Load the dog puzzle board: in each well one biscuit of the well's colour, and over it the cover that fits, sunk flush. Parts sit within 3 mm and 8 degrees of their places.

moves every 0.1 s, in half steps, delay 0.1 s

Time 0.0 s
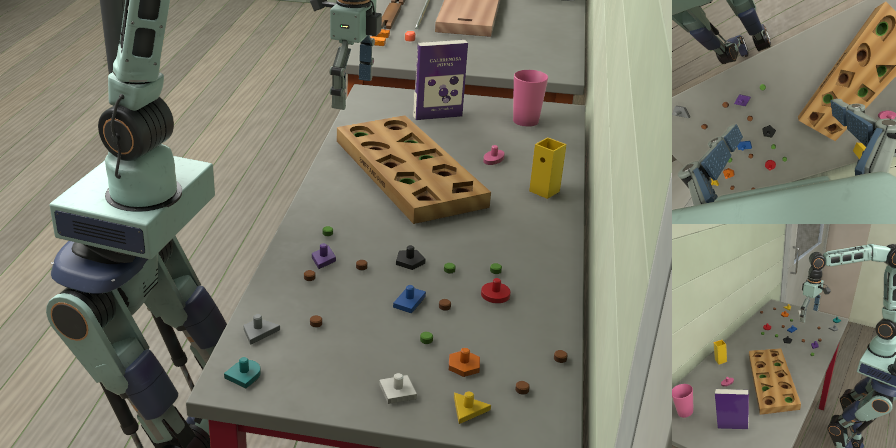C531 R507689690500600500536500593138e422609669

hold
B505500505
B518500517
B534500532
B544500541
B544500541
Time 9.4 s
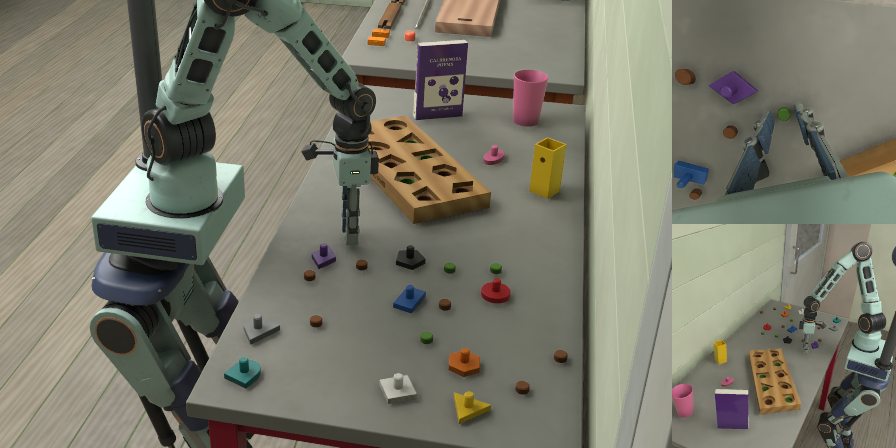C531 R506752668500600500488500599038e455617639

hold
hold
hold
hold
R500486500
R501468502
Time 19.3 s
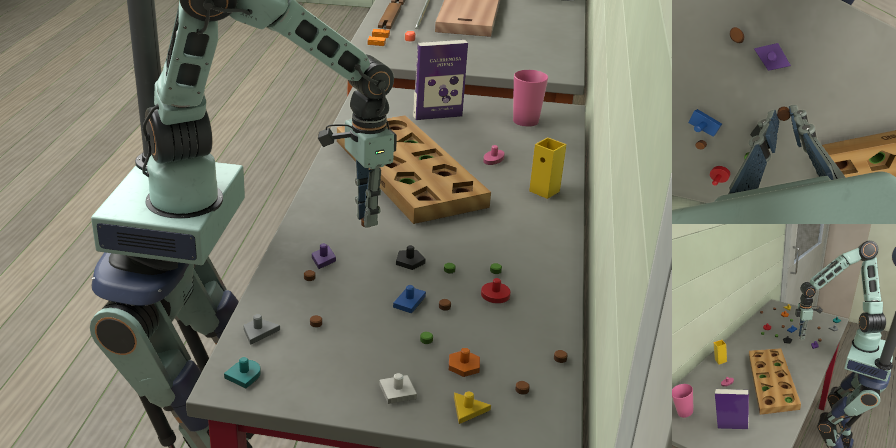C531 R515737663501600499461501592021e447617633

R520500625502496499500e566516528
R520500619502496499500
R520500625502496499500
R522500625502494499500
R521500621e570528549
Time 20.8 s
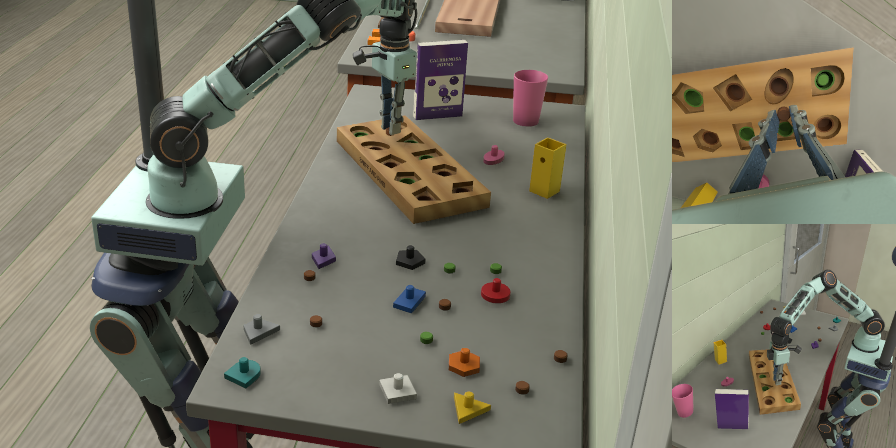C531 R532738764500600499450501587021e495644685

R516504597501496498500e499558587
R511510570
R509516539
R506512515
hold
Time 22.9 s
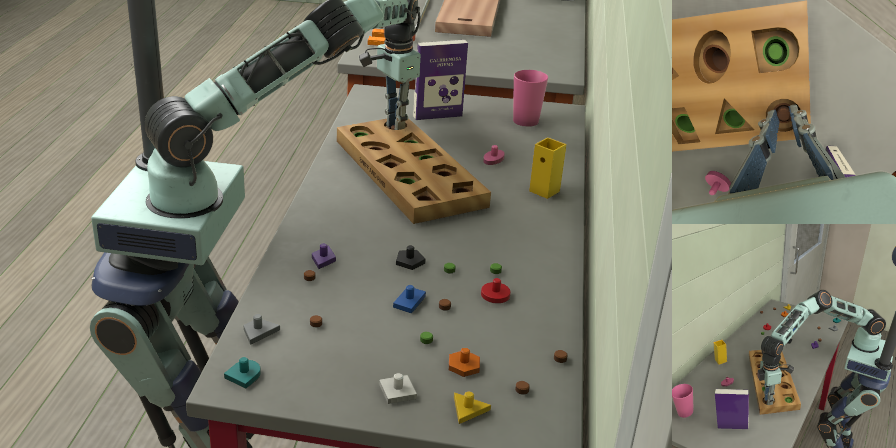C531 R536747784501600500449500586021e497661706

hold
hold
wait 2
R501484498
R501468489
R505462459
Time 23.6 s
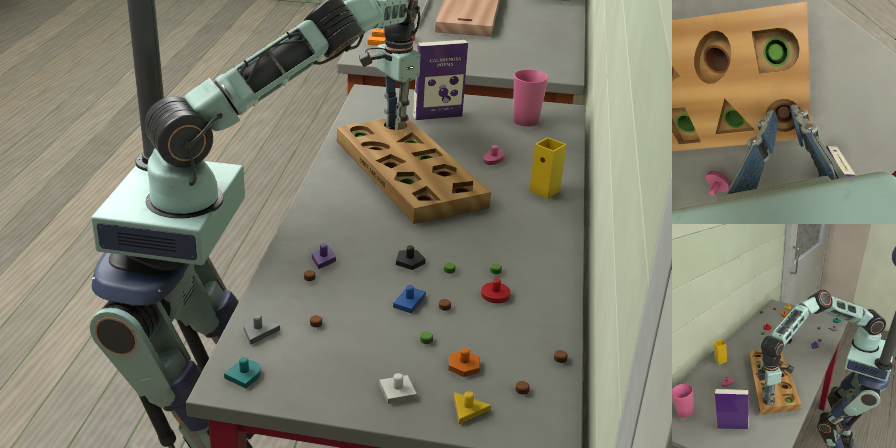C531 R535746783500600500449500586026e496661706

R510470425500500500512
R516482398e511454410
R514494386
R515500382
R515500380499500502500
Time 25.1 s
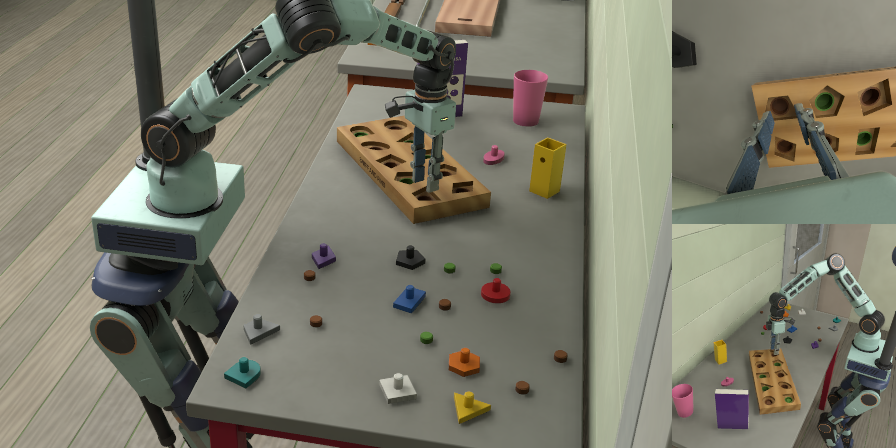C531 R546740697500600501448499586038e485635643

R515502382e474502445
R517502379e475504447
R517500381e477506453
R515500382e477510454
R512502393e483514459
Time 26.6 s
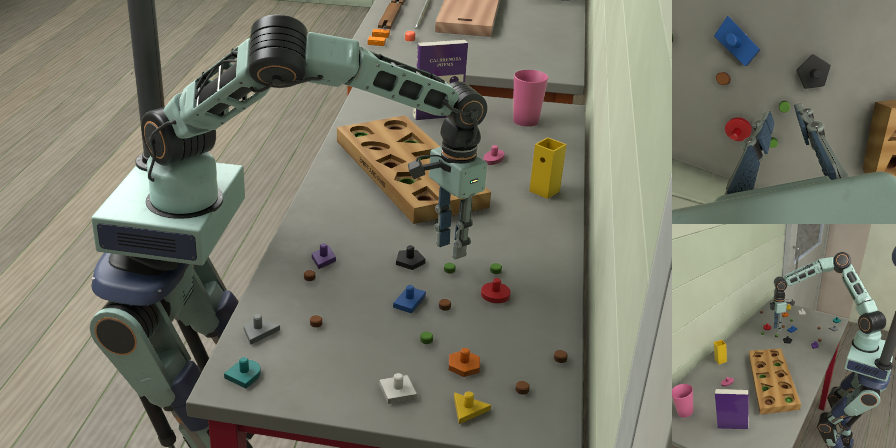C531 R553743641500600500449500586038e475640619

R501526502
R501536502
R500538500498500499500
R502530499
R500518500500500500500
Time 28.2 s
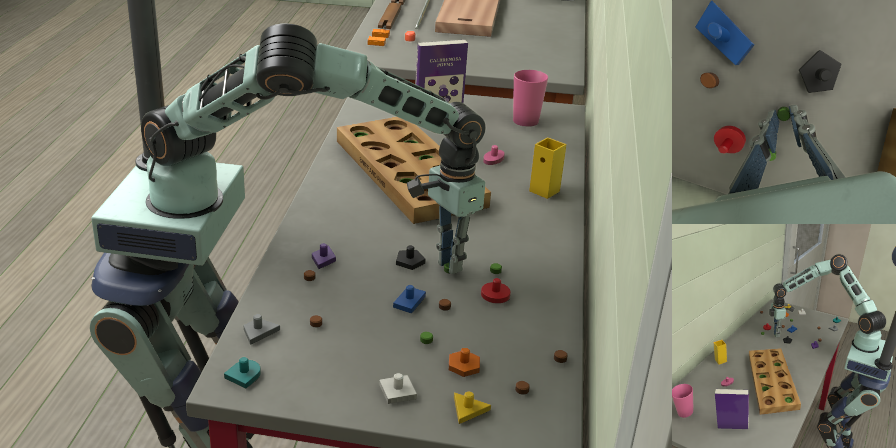C531 R553753641500600499448501586021e478643618

R499464502
R498440515e484476509
R497428536e484472517
R494448570e496474532
R491474602e512480544
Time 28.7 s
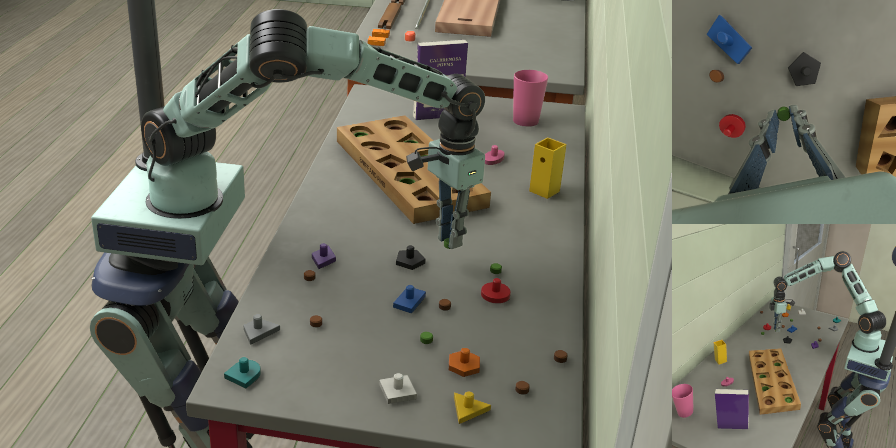C531 R553740647501600499449501586021e475638620

R489490619e522486550
R488498624e528492550
R489500619e529496552
R489500619e529500554
R488500624e532504556
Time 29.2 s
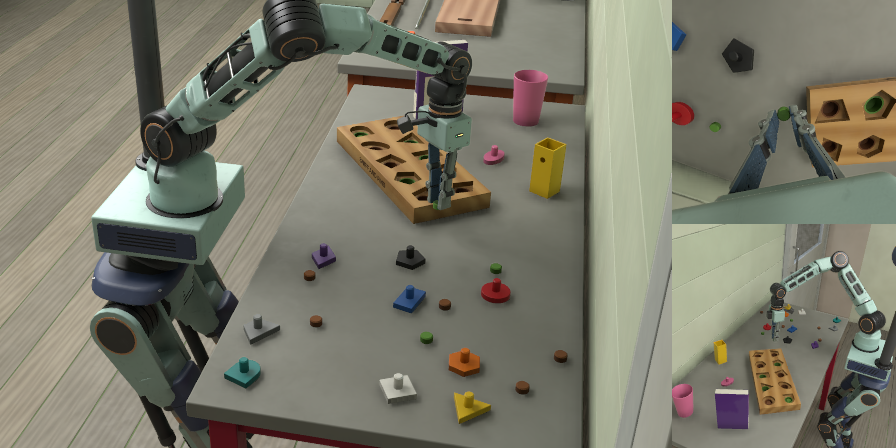C531 R550738679500600499449501586021e481635634

R489500619e532508557
R489500619e532510562
R489500619e530514564
R490500621e531518568
R490500621
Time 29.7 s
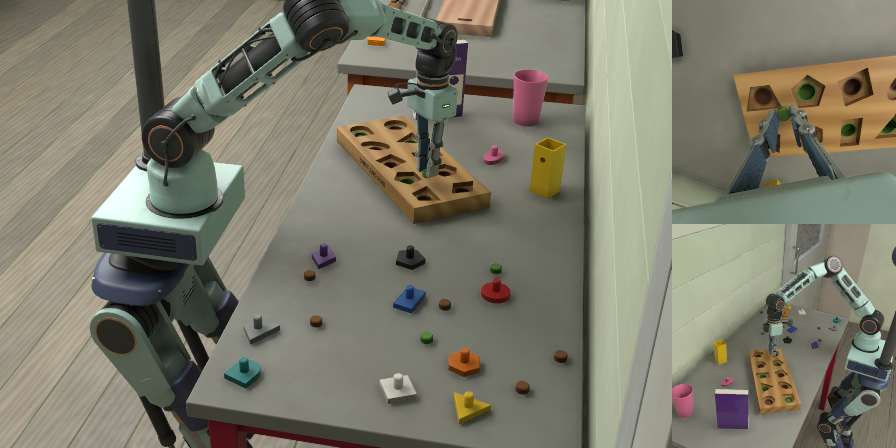C531 R547738712500600499449501586021e489637651

R489500619
R488502622
R489500619
R491500619e518536582
R490502608e514540575
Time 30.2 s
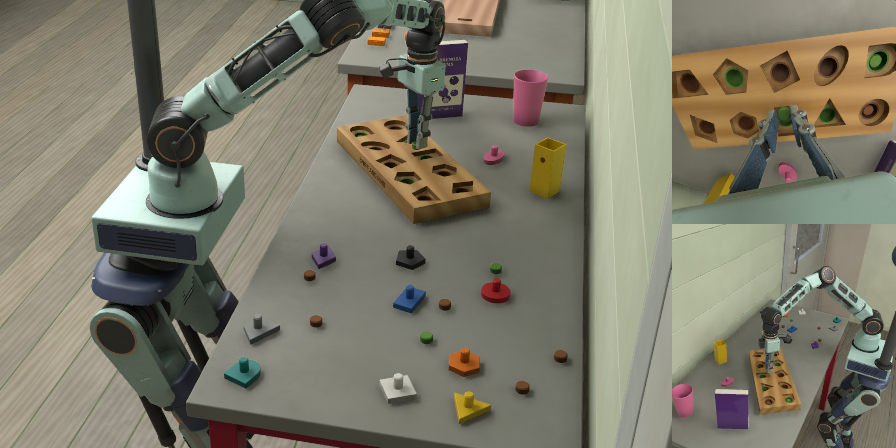C531 R545738745500600499449501586021e496644674

R491506594
R493512566
R497516536
R501512512
hold
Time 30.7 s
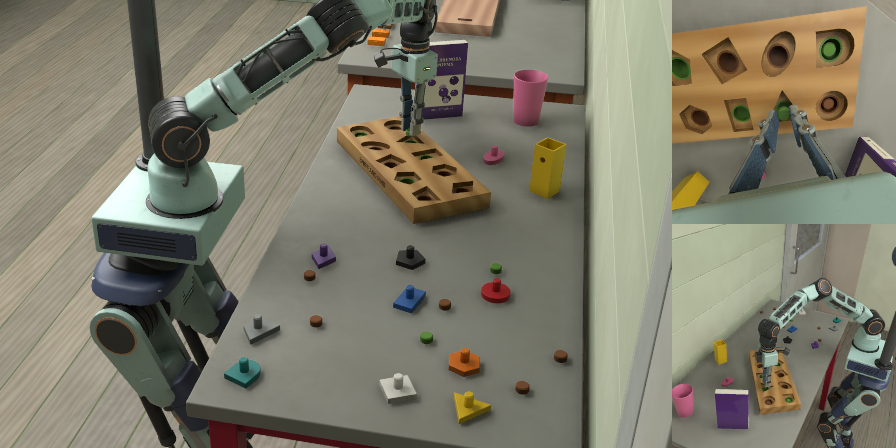C531 R543740764500600499449501586021e499653691

R500500500
hold
hold
R502506499502500499500
R502514499
R502516499
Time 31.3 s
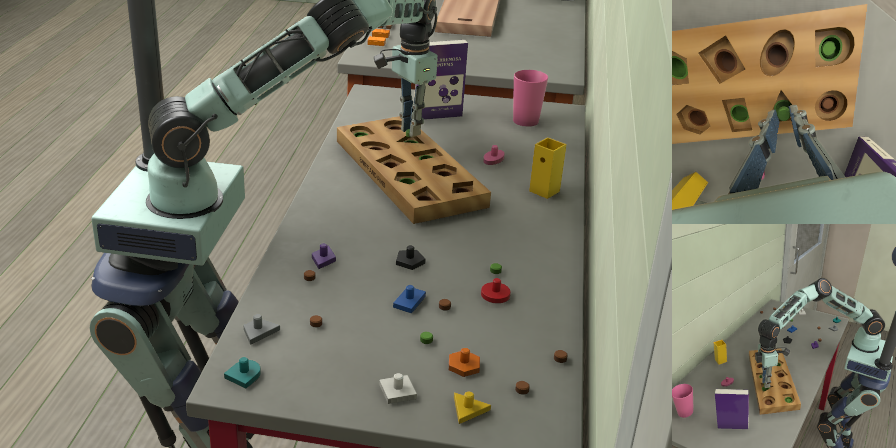C531 R543741764501600500449500586021e499653690

R502514499
R500510500
R500506500
hold
hold
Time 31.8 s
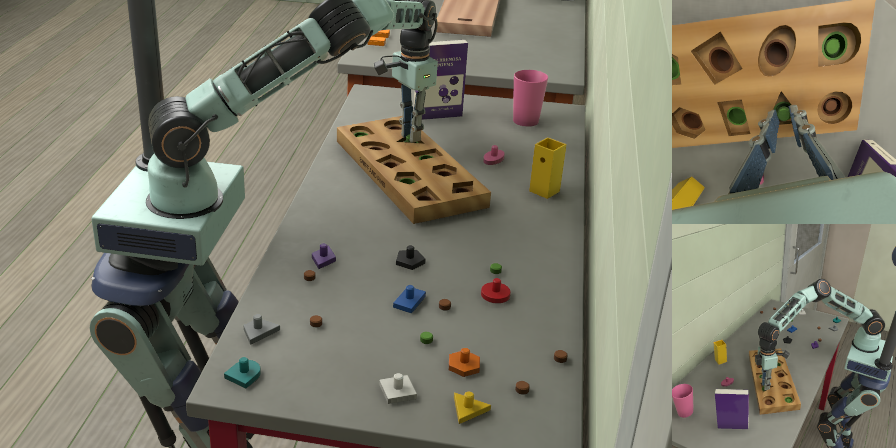C531 R543744764500600500449500586021e499654691

hold
R500500500500500500505
hold
hold
hold
hold
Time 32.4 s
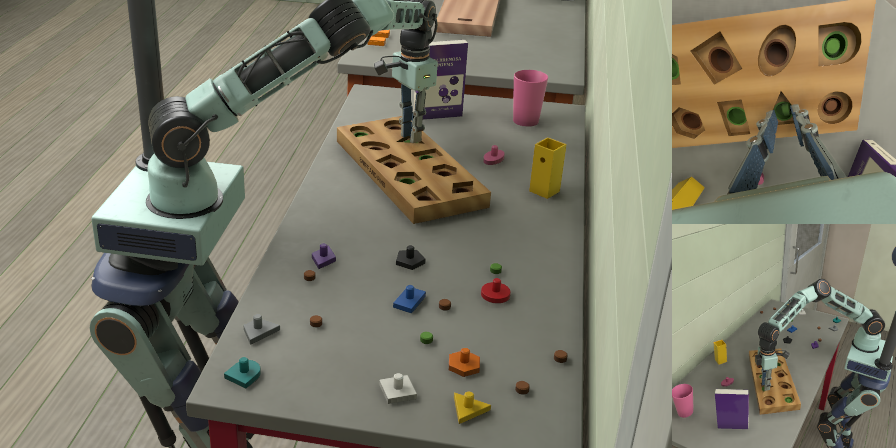C531 R543745764501600500449500586027e499654691

hold
R500486500
R500472500
R500466500
R500470500
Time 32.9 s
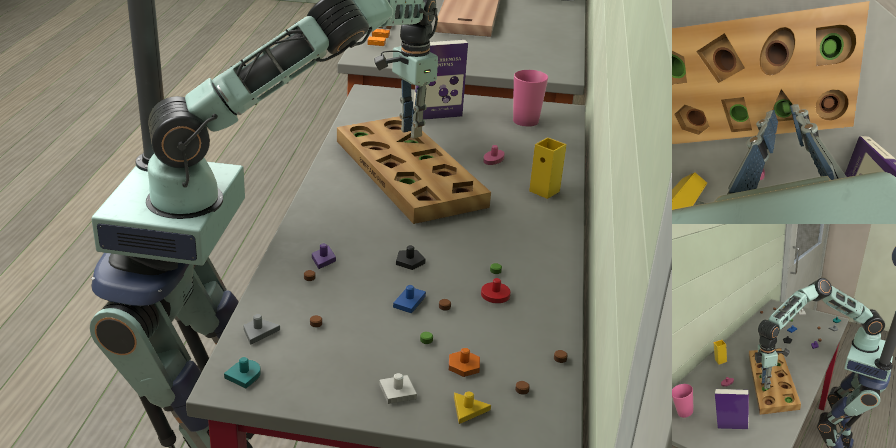C531 R543740764501600500449500586027e499653690

R501482502
hold
R500500500
hold
R499500498498500501536
R501500498496500499500
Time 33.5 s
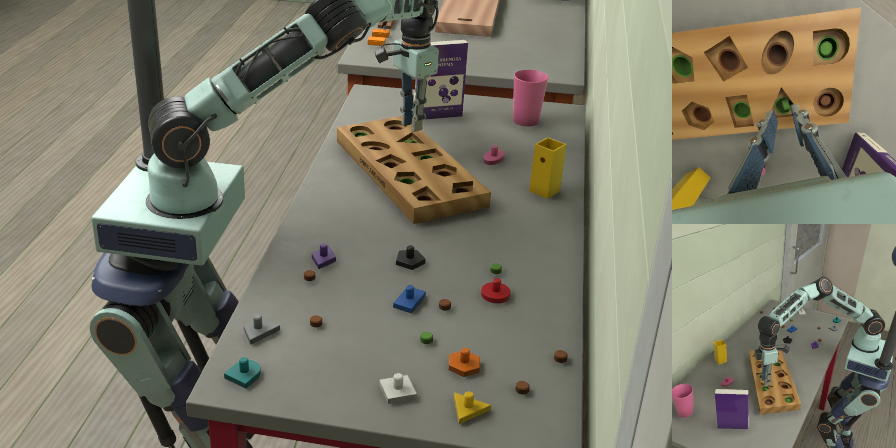C531 R543737764501600500449500586027e498652691

R505502496491500496500
R507506494485502490500
R509508489478504487500
R511508489475502486500
R511512489477502485500
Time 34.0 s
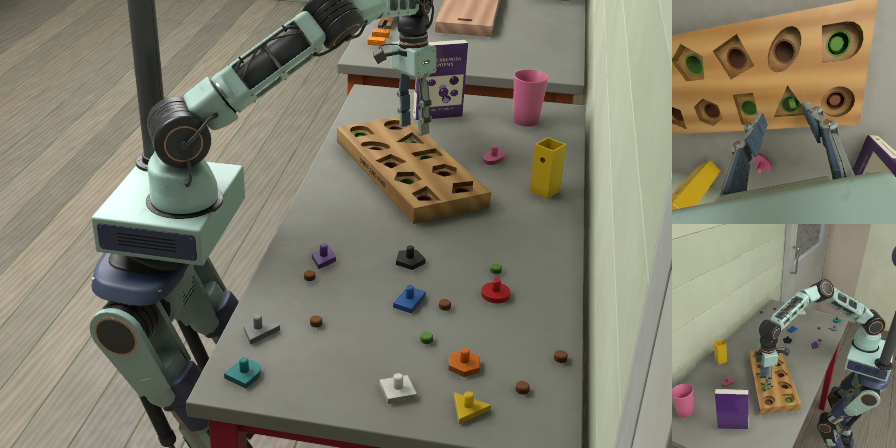C531 R545738763506599489450513586063e496652697

R508512490482502488500
R505512495488502493500
R503510497
R502508499
hold
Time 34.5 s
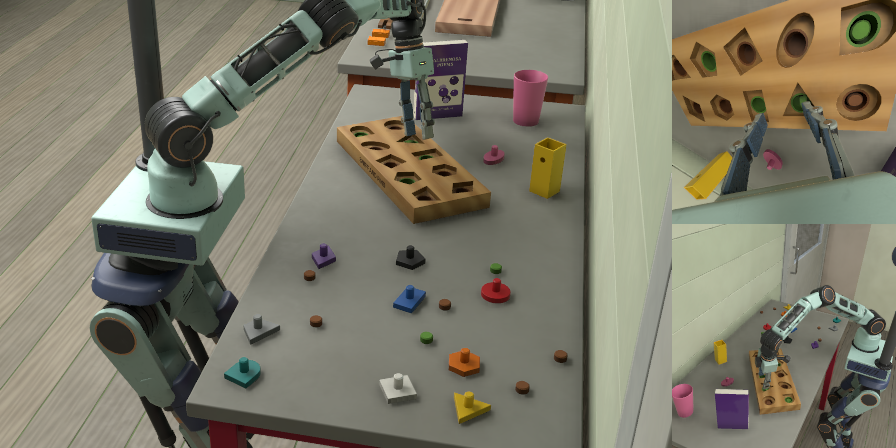C531 R547741761514596474453529583063e494655704

hold
hold
R500502500
R500506500
R500510500499500498500
R500512500
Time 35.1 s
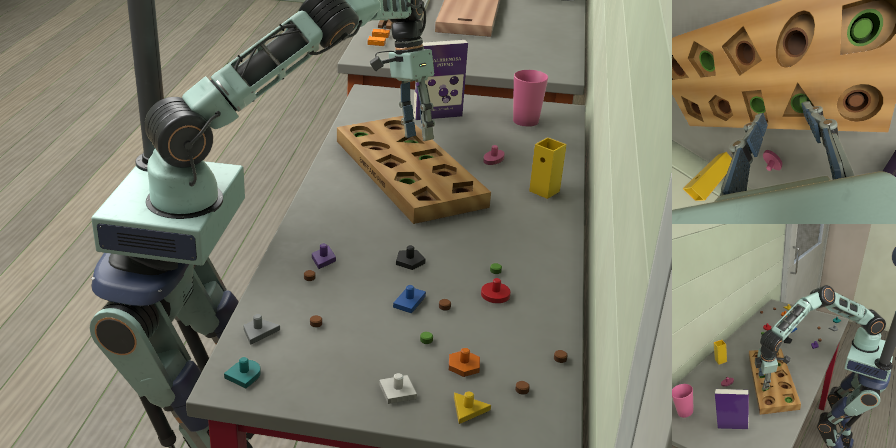C531 R547742761514596475453529584063e494655704

R498510501
R498506499
R498502494e508502492
R498502492e506500490
R500502492
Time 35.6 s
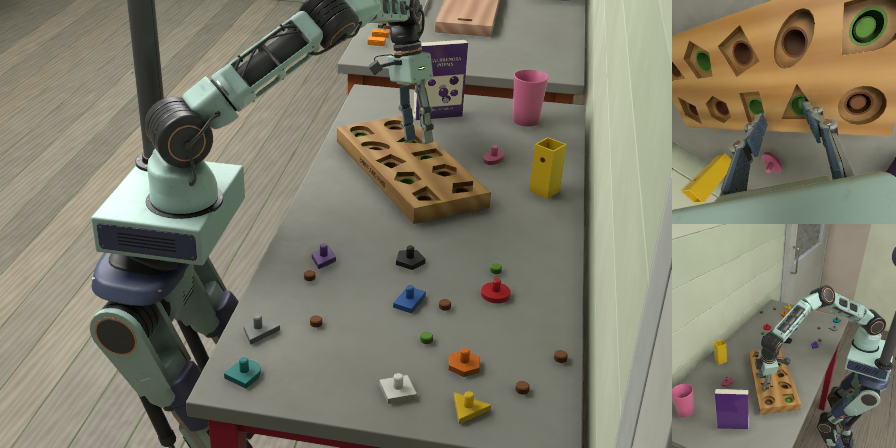C531 R547744760515595474454530583063e495656704

R504502493
R508502492
R509504489
R509504489
R508504490
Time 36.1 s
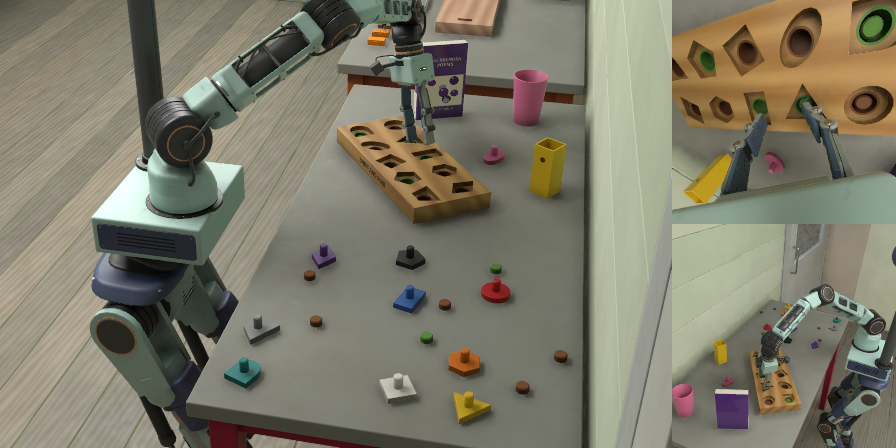C531 R548744758515596475454529584062e495655702

R506500490
R504496493
R503494495
R499492502
R493494506
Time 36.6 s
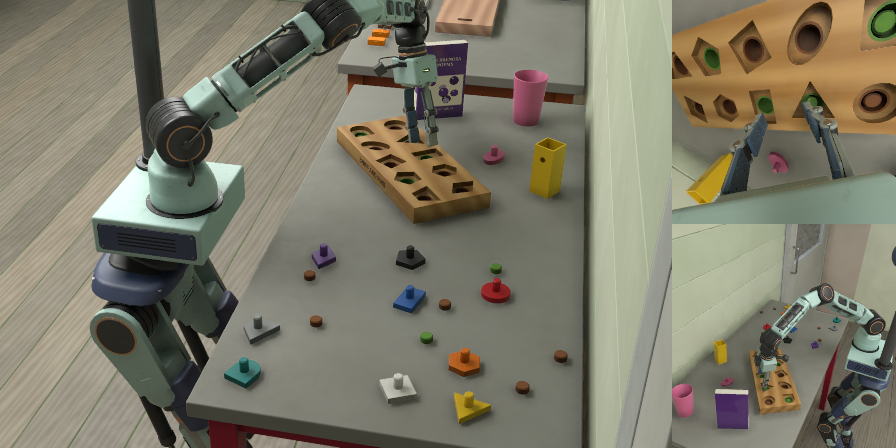C531 R549743756515596474454530583063e495654701

R492498508
R494498508
hold
R499500502
hold
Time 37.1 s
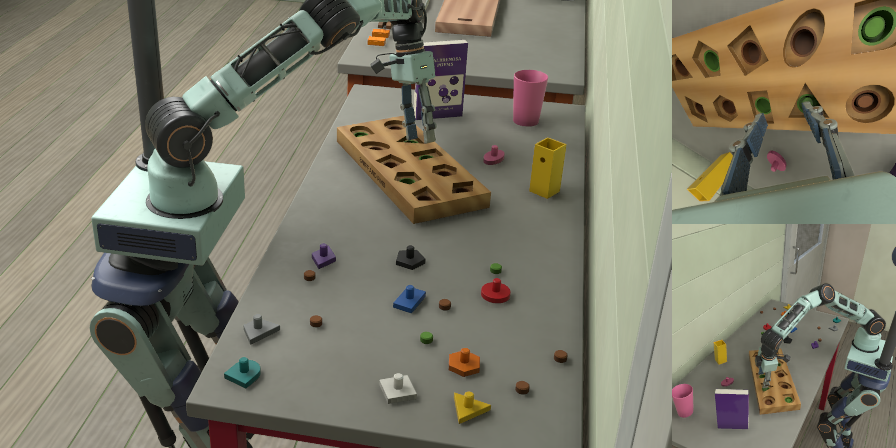C531 R548742758515595474454530583063e495654702

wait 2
R498504499
R498508499
R499510496500502500500
R499508496
R501506496
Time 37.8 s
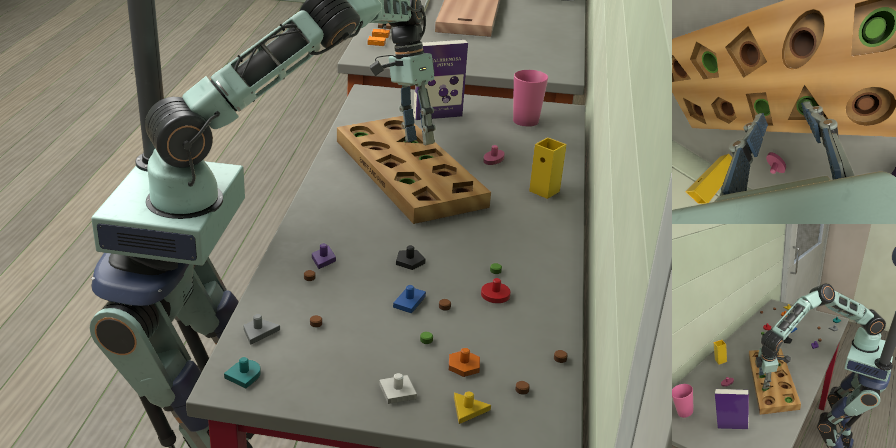C531 R547744758515595474454530584063e495654702

R504506493
R504508493
R503506495
hold
R499500502
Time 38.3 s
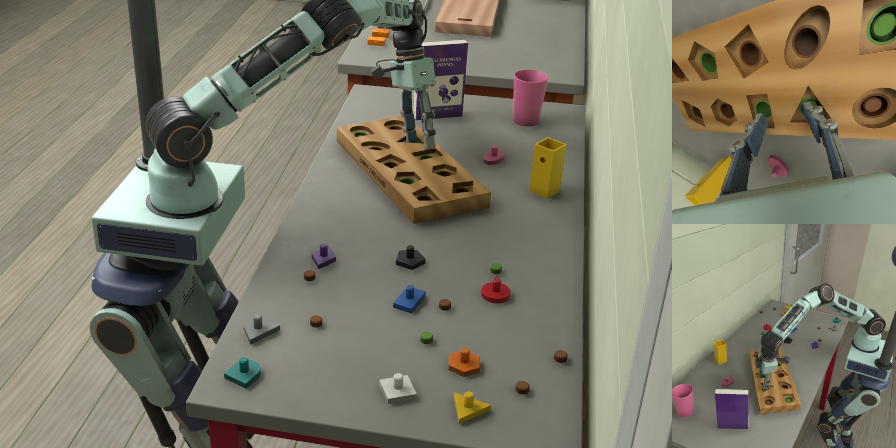C531 R548745756515596474454530584063e495654701

R496498507
R496494507
R500492506
R501490504
R501490504
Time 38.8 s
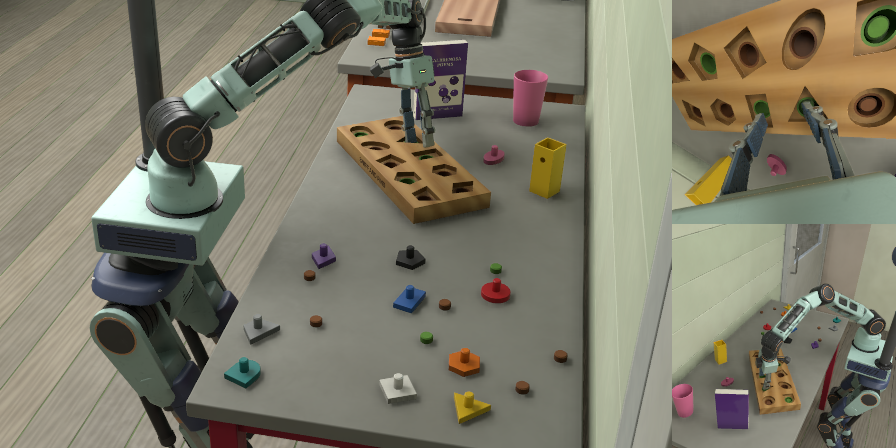C531 R547744757515595474454530584063e495654702

R501490504
R501494502
hold
hold
R500498500
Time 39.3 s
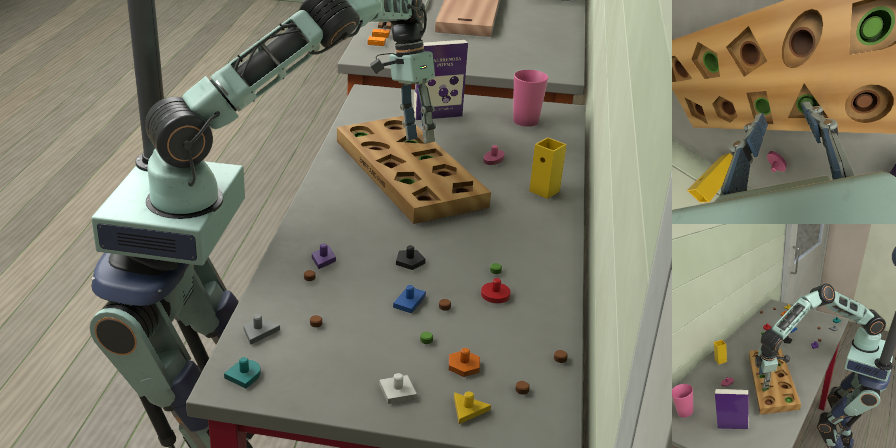C531 R547742758515596474454530584063e495654702

R500484500
R502468493
R509458464501500502500
R518458429503500503476e503460435
R526476399505500503500e506456409
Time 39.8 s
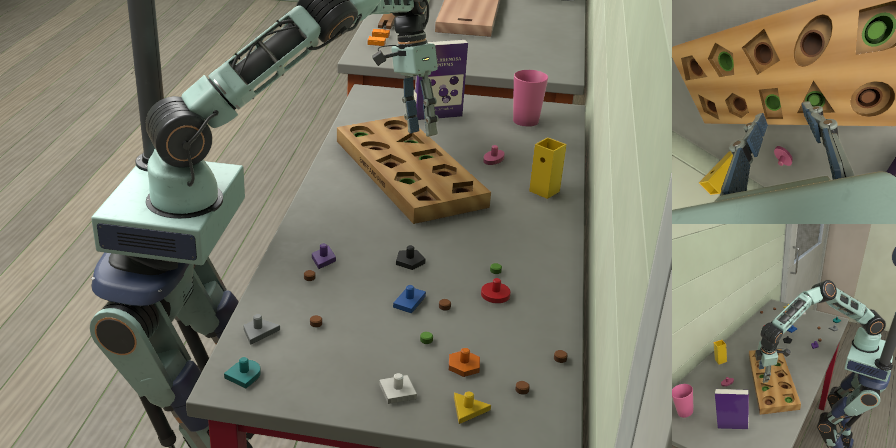C531 R549735753514596475454529584063e494651699

R528498384507500504500e505462403
R529510378508500506500e500468401
R529510378508500506500e495474406
R531508377507500504500e494480410
R529508380507500504500e493488415
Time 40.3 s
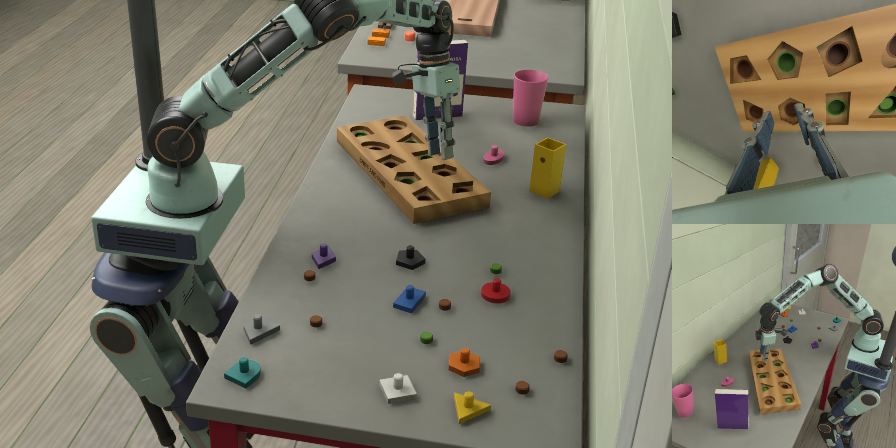C531 R556735721510598482453521586039e494640673

R531508377508500506500
R529508380508500506500
R529508380508502506500
R531508377510502506500
R531510379510500506500e496520426
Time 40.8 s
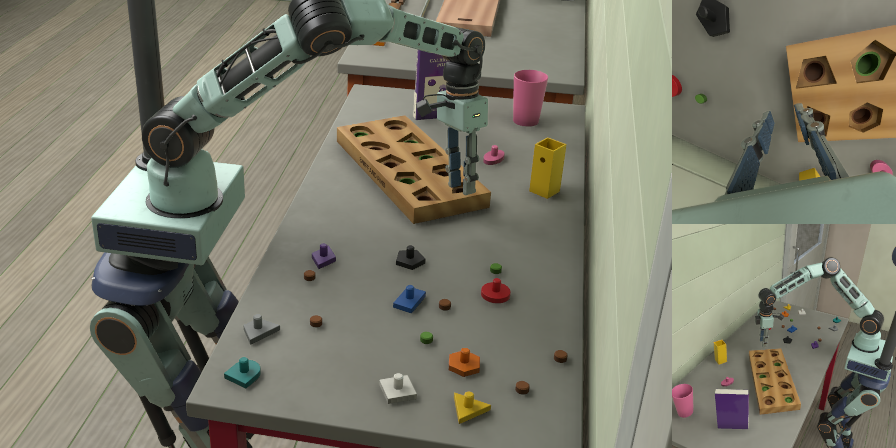C531 R564737687505599490452511587039e491639651

R529510380507500504500e497526430
R531508377505500505500e497528437
R528508382505500505500e499530444
R528510391505500503500e501532452
R524512400504500501500
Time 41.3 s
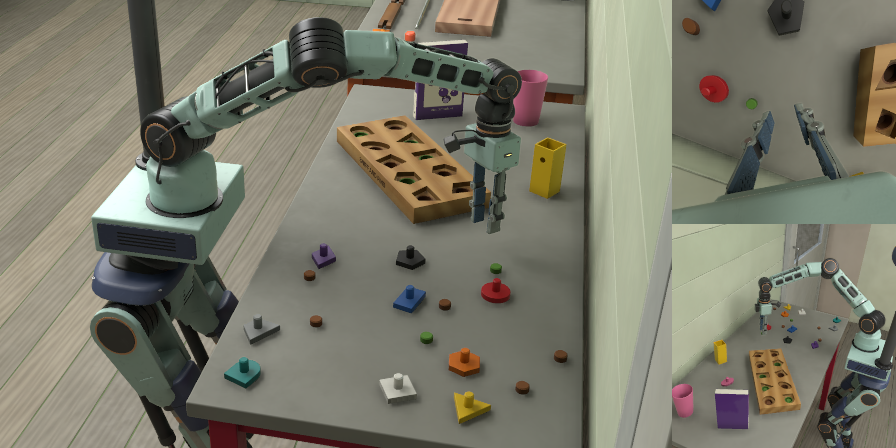C531 R572740654501600498452502588039e490646633

R516514431502500501500
R510516460
R506512484
hold
hold
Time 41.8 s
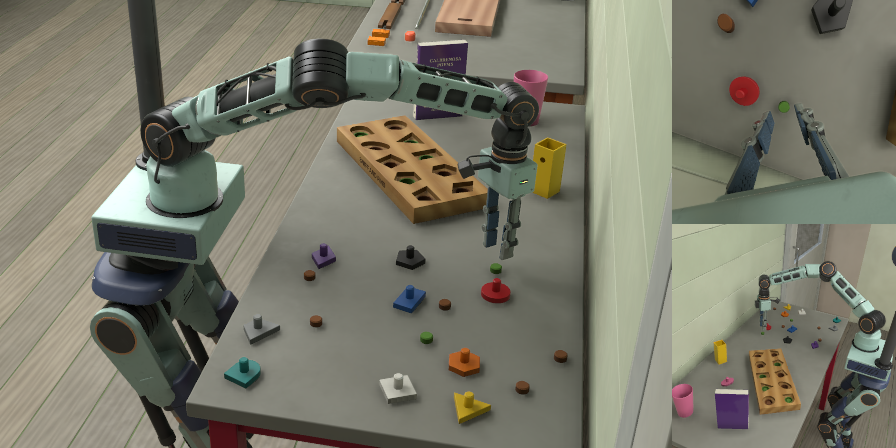C531 R575743640500600500452500588039e492652626

hold
hold
R500514500
R500528500
R500536500502500499500
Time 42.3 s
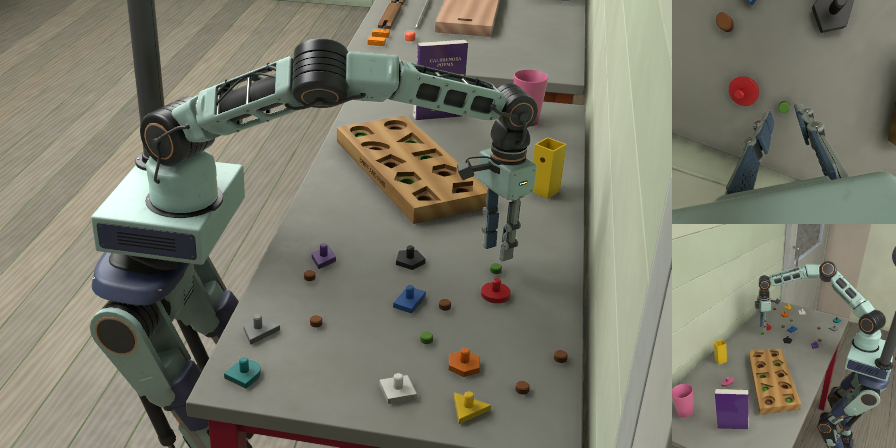C531 R575745641500600499452501588039e492652626

R500536500
R500530500
R501520502
R500510500
hold
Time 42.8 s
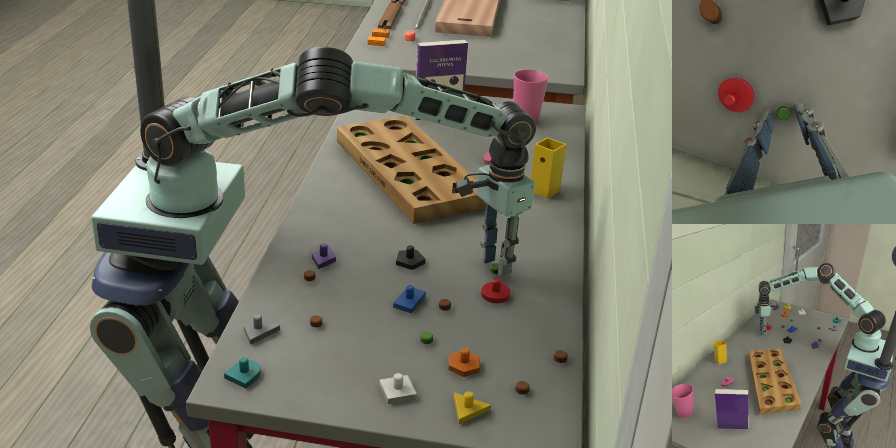C531 R575753641500600500452500588039e493655625

hold
R500500500500500500481
hold
hold
hold
hold
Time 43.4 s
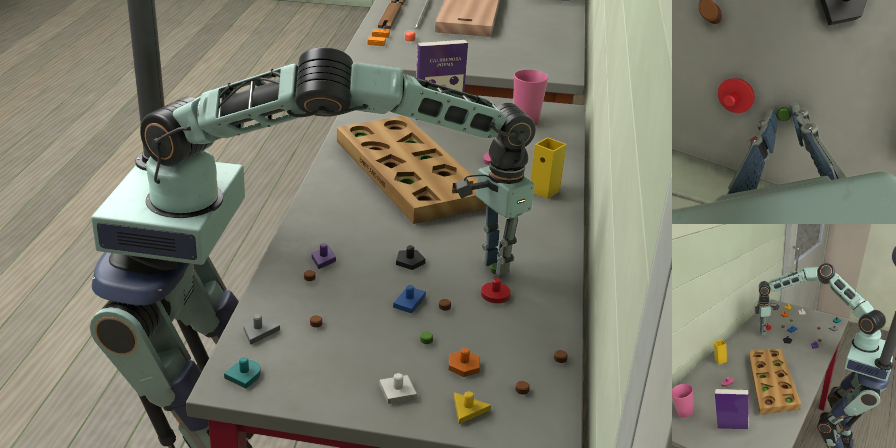C531 R575753640500600500452500588022e493656625

hold
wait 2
R500484500
R499466502
R496442516500496500500e488476508
R493428533500492500500e485468512
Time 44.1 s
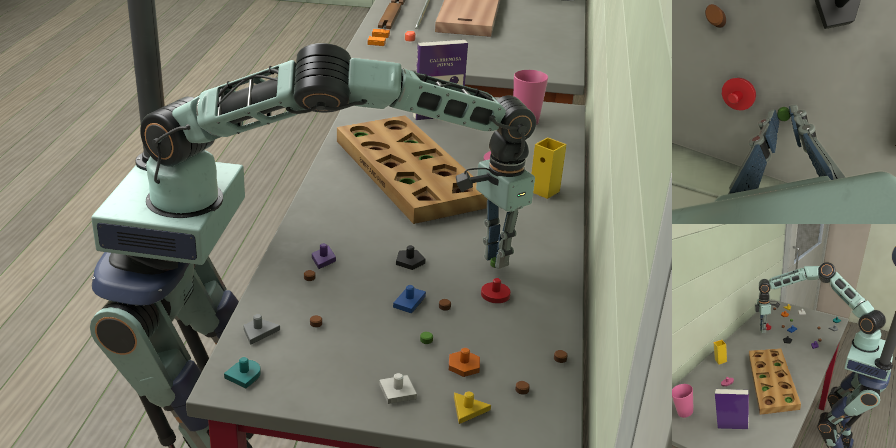C531 R575748641500600500452500588021e493654625

R483444567498482501500e489468522
R477470598498472501500
R476490615500466500500
R473498613500464500500
R470500616500458500500
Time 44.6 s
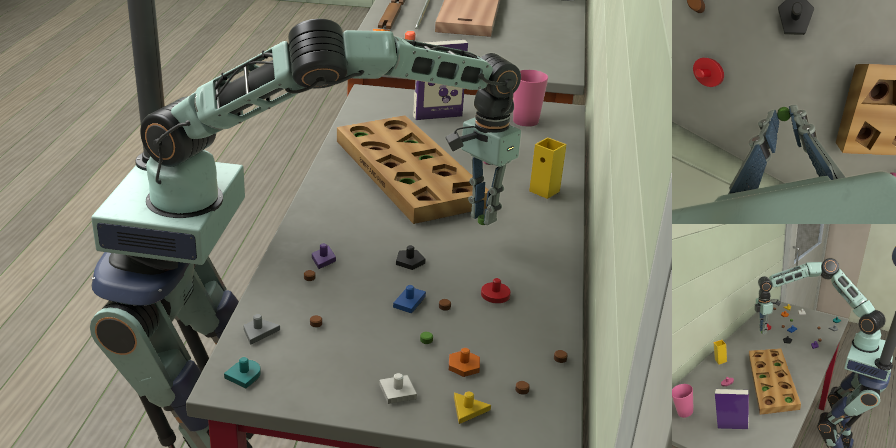C531 R570738664501600499433501574021e490646632

R472500616501456502500e514500536
R473500613501456502500e518508535
R474502611502454499500
R473502611502454499500
R473500613501454502500
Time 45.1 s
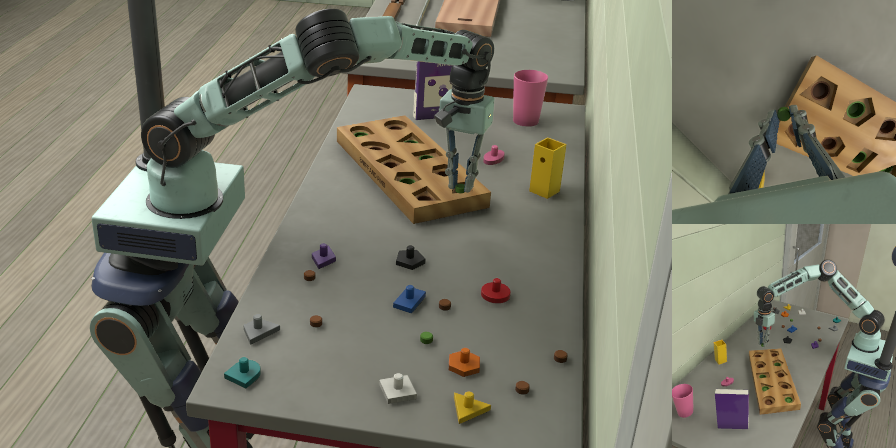C531 R563738695501600500408501540021e494645643

R472500616501456502500
R473500613502458499500e524518556
R473500611502460499500e524522558
R474500611500462500500e520522565
R473502607500468500500
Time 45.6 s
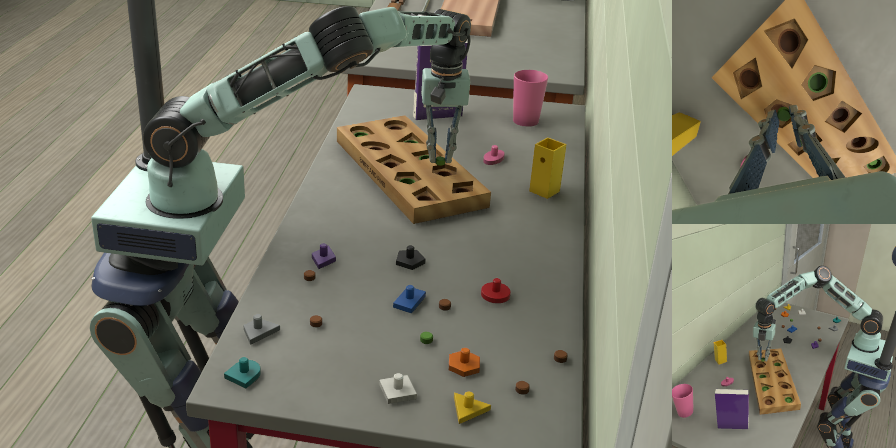C531 R555738727500600500400500500021e500649658

R476506594502476499500
R486514562502484499500
R493518535502490499500
R497512513
hold
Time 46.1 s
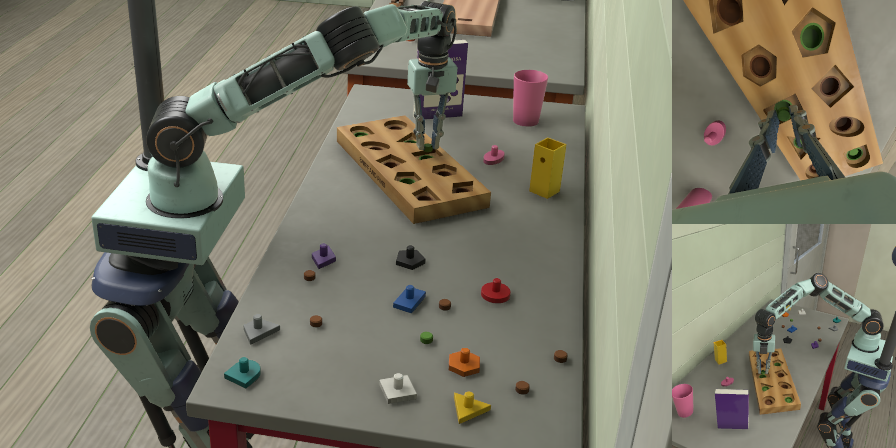C531 R551741745500600500402500482021e503654673

hold
hold
R500508500
R502516499
R502522499498502501500
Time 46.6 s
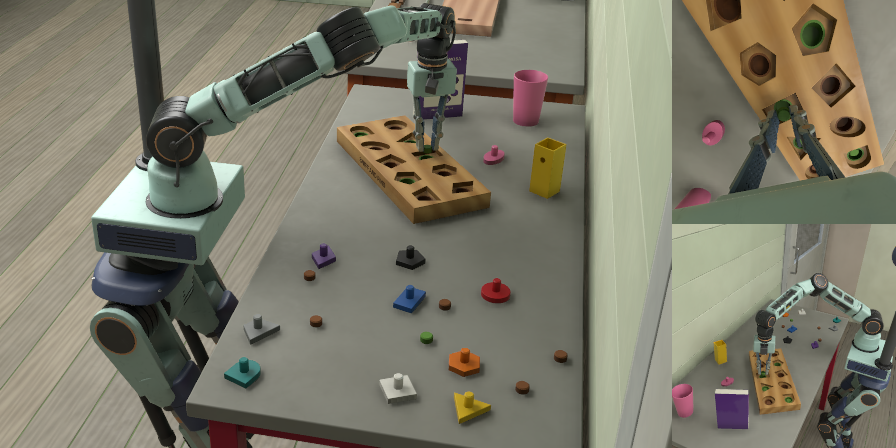C531 R551742745500600500402500482021e503655673

R500522500
R500518500
R500514500
R500508500
R500504500
